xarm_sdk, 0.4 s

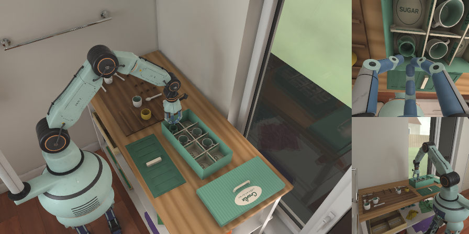R -64 -556 126, -6 0 -100, -93 36 6, 10, tips 0 -23 146, 8 4 147, -7 4 147. Base. Camera -956 -32 1274, 58 -35 -73, -52 -85 0
arm.set_servo_cartesian([-64.0, -555.5, 126.4, 176.5, -1.1, -111.0])
arm.set_gripper_position(62)
arm.move_thumb(0.0, -22.6, 146.1)
arm.move_index(7.6, 4.3, 147.1)
arm.move_middle(-7.1, 4.0, 146.8)
base.move(0.0, 0.0, 0.0)

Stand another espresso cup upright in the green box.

arm.set_servo_cartesian([52.3, -525.5, 118.9, 176.3, -1.2, -78.8])
arm.set_gripper_position(61)
arm.move_thumb(0.0, -22.5, 145.9)
arm.move_index(7.0, 4.3, 146.8)
arm.move_middle(-6.5, 4.1, 146.5)
base.move(0.0, -0.1, 0.0)
